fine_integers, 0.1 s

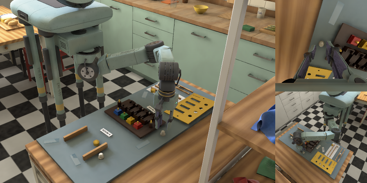R 759 1 69, 0 0 -100, -94 -35 0, 31. Base. Camera 1330 -679 770, -62 58 -53, 67 74 1
75942,128,6915,25750,-17966,18,3128,0,0,0

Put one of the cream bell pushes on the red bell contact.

75942,128,6515,25746,-17973,17,2428,-12,19,0
